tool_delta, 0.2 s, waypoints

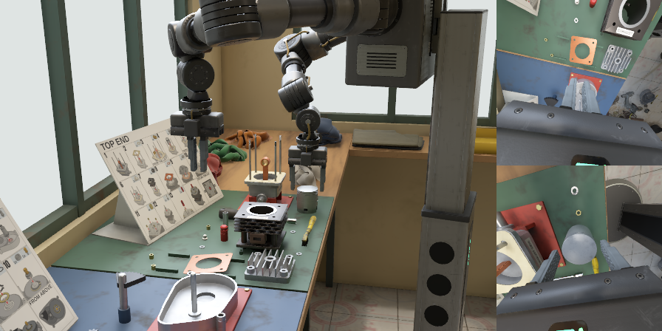R 171 552 1660, 0 100 0, 98 0 -21, 77. L -117 367 1262, 0 100 0, 97 0 -23, 12. Base. Camera 1435, 0 28 96, 100 1 0

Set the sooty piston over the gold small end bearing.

R500500514500500500500 L500500500 B500500500
